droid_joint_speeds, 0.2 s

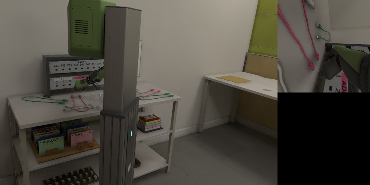R joints -25 48 76 2 -11, 384 -549 809, 43 -63 -65, 81 58 -2, 17, tips 15 24 124, 15 69 125, 6 43 74, -10 40 66. Torso joints 792. Base. Camera -417 1012 1352, 21 -93 -30, -97 -24 7

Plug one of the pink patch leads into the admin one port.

[0.01, -0.02, -0.01, 0.01, -0.02, 0.82, 0.000, 0.000, 0.000, 0.000, 0.000, 0.000, 0.000, 0.000, 0.000, 0.000, 0.000, 0.000, 0.000, 0.000, 0.000, 0.00]
